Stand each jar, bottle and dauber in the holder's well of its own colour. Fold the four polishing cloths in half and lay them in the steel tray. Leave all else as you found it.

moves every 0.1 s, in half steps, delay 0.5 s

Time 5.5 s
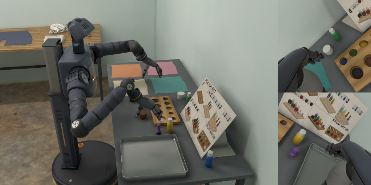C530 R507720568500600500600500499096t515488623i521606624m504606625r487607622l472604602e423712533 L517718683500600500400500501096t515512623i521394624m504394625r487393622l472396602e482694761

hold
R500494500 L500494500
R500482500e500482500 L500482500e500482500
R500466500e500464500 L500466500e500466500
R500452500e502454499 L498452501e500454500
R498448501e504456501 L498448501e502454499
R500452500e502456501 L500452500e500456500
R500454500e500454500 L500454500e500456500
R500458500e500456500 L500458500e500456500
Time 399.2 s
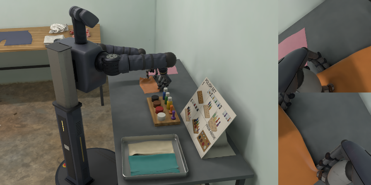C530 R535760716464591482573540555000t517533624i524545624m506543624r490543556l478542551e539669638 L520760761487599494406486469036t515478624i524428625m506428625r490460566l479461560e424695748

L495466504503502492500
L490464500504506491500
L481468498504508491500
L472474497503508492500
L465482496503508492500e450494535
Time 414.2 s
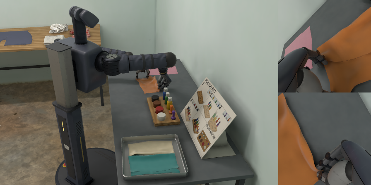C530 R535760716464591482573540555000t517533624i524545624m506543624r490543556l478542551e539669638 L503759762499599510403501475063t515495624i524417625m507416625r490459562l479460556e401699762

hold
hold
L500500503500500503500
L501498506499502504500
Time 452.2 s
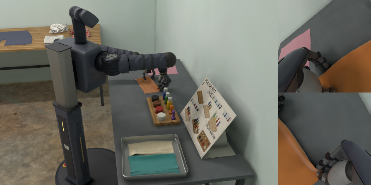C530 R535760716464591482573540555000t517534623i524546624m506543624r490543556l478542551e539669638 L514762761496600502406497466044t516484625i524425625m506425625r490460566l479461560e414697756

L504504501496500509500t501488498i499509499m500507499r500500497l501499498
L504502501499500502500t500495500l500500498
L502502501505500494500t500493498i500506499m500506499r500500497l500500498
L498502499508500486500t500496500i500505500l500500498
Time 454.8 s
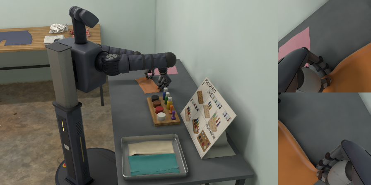C530 R535760716464591482573540555000t517534623i525546624m506543624r490543556l478542551e539669638 L516762761495600502406496466002t515462623i523445625m506445625r490460563l478460557e416697754

Li498507497r500499498l500499498
Ll500499498
Lr499499499
Lr499499499
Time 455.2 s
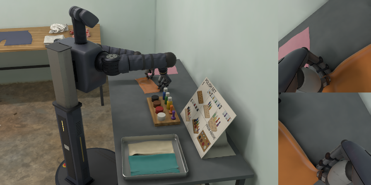C530 R535759716464591482573540555000t517534623i525546624m506543624r490543556l478542551e539669638 L516762761495600502406496466000t515460623i523447624m506447624r490459559l479460554e417697754

hold
Lr500499499
R500498500501502498500 L500500500498502499500r500499499
R500492500501502496500 L500494500e498490506
R500486500503504492500 L500486500498504499500
R498482499503508490500 L498476499498508499500
R497478498504508488500 L497472498496508499500
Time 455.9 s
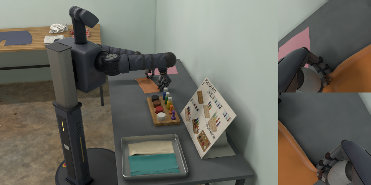C530 R535759716464591482573540555000t517534623i525546624m506543624r490543556l478542551e539669638 L516762761495600501406496466000t515460623i523447624m507447624r490458556l478458551e417697754

R497474500504508488500 L496470499496506499500
R497474500504506488500 L496470499498506499500
R496474499506504489500 L496468499498504499500
R497472498504502491500 L494468498
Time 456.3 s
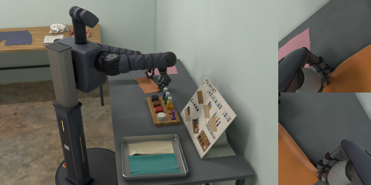C530 R535758716467593484576536554000t517534623i524546624m506543624r490543556l478542551e539668637 L516760761496600501405496469000t515460623i523447624m507447624r490457556l478458551e416695756

R495472496504500491500 L492470497
R492472497503498492500 L492470494
R491472496503498492500e500482490 L491470496501498498500
R489474494502498494500e500482490 L488470496
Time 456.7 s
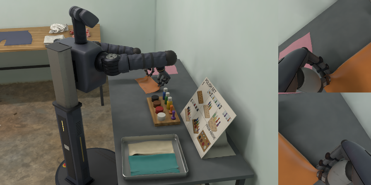C530 R535752716475596489582527551000t517534624i524546624m506543624r490543556l478542551e540665636 L515754761497600499404497474000t515459623i523447624m507447624r490457556l478458551e414693758

R489474494502498494500e500486490 L486472495500498500500
R488472496502498494500e500484490 L488470493500498500500
R488472496502498494500 L488470493500498500500
R488474496502498494500 L486472495500498500500
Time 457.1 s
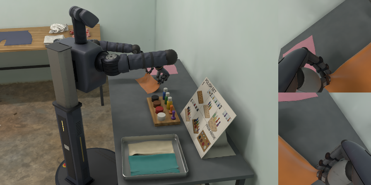C530 R534746716481598492583520552000t517534624i524546624m506543624r490543556l478542551e540662633 L514747760497600498404497474000t515459623i523447624m507447624r490457556l478458551e411690760

R488474496502498494500 L487474497500498500500
R487472497502498494500 L487472497500498500500
R488472499 L487470497e487480510
R488470499501500496500 L486470499500498500500e487480510
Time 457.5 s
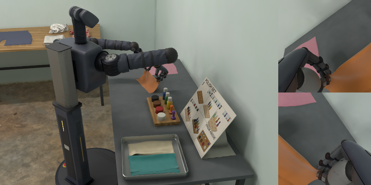C530 R532741715486599494583515553000t517534624i524546624m506543624r490543556l478542551e540659631 L511741759498600499404498472000t515459622i523447624m507447624r490457556l478458551e409687763

R487470500502498494500 L486472502i499508497e488486509
R486472502502498494500 L487472500e488484509
R488470503502500494500 L486472502501500498500
R486470502502500494500 L486472502m499507496
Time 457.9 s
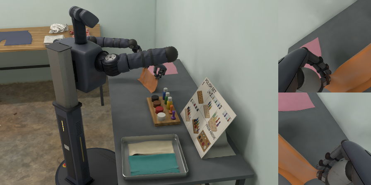C530 R529735714490599495583511555000t517534624i524546624m506543624r490543556l478542551e539656630 L509735758498600499404498471000t515459622i523447624m506447624r490457556l478458551e406684765

R486472502504498495500 L486470502t501485494
R486472502502498497500 L486470502498498499500
R486472502502500497500 L485472503
R486474505501500496500e494480511 L485476503
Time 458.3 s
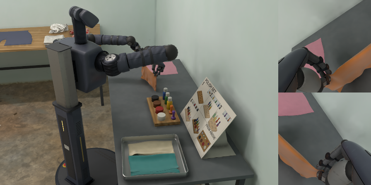C530 R527729714494600497583507556000t517533624i524546624m506543624r490543556l478542551e539653630 L506729758499600499405498470000t516459622i524447624m506447624r490457556l478458551e403681767

R486478505 L488478503
R490484503501498498500 L490482503
R494488501501500498500 L493488502
R497492500 L497494500
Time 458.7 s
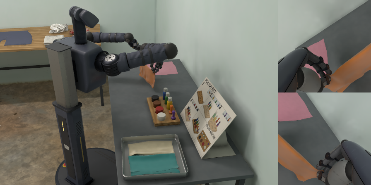C530 R524723715497600499583503556000t517533624i524546624m506543624r490543556l478542551e538651630 L503723759500600499405500469000t516459622i524447624m506447624r490457556l478458551e400678768

L500498500501500498500
hold
hold
hold
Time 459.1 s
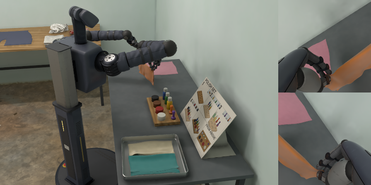C530 R522718715500600500582500557000t517533624i524546624m506543624r490543556l478542551e538648631 L500719759500600499405500469000t516459622i524447624m506447624r490457556l478458551e398677769

hold
hold
hold
hold
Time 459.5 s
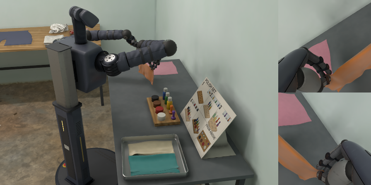C530 R522718716500600500583500556000t517533624i524546624m506543624r490543556l478542551e538648632 L500718759501600500405500469000t516459622i524447624m506447624r490457556l478458551e398677769

R500500500
hold
hold
hold
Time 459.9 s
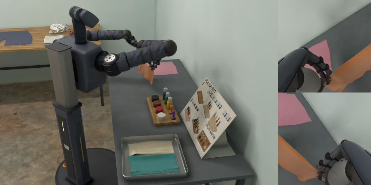C530 R522718715500600500583500556000t517533624i524546624m506543624r490543556l478542551e538648632 L500718759501600500405500469000t516459622i524447624m506447624r490457556l478458551e398677769

hold
hold
hold
hold
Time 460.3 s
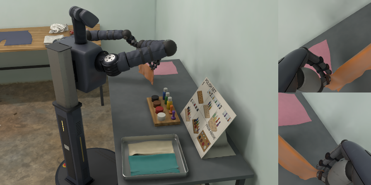C530 R522718715500600500583500556000t517533624i524546624m506543624r490543556l478542551e538648632 L500718759501600500405500469000t516459622i524447624m506447624r490457556l478458551e398677769

hold
hold
hold
R496492505500498500500 L495492506
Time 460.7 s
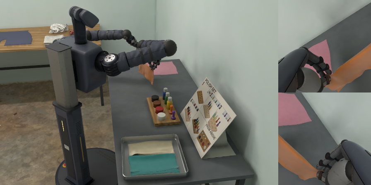C530 R522718716500600500583500556000t517533624i524546624m506543624r490543556l478542551e538648632 L500718759501600500405500469000t516459622i524447624m506447624r490457556l478458551e398677769

R491484511 L490484510
R485476519 L484474518500498500500
R481472525500498500500 L477468523500496503500
R477466530 L474464528
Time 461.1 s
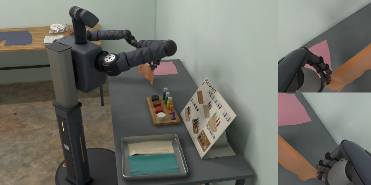C530 R522718716500600500583500556000t517533624i524546624m506543624r490543556l478542551e538648632 L500718759501600500405500469000t516459622i524447624m506447624r490457556l478458551e398677769

R473466532500496500500 L470464530500498500500
R469466534e484476538 L466466532500498500500
R465472536500498500500e481476541 L460470532500496500500
R462476536501498498500e482484544 L457476533
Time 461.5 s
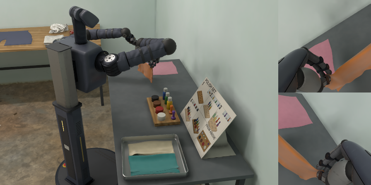C530 R519713719500600500582500557000t517533624i524546624m506543624r490543556l478542551e537646635 L497713763500600500405500467000t516459622i524447624m506447624r490457556l478458551e395674770

R460482535501496498500e482488544 L456484534500498500500
R459486534500496500500e479486544 L454486533500498500500
R456488534 L454488530499496502500
R456488534502498501500 L453488529
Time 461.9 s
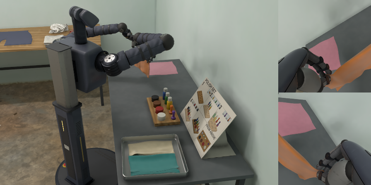C530 R513707726500600500581500559000t517533624i524546624m506543624r490543556l478542551e533641643 L490706769500600500406500466000t516459622i524447624m506447624r490457556l478458551e388671773

R456490532 L451488531500498500500e456488504
R456490532500498500500 L451490531500498500500e453492502
R453490529500496500500 L451490528502498501500e452496501
R453492529 L449492527500498500500
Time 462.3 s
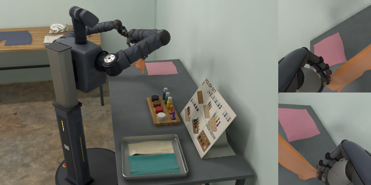C530 R504703734500600500579500561000t517533624i524546624m506543624r490543556l478542551e529639653 L480703776500600500407500464000t516459622i524447624m506447624r490457556l478458551e378670774

R453494529500498500500 L448492528500498500500
R453494529500498500500 L449494527
R452494526500498500500e466490537 L448496525499498502500
R451496525500498500500 L448496525500496500500
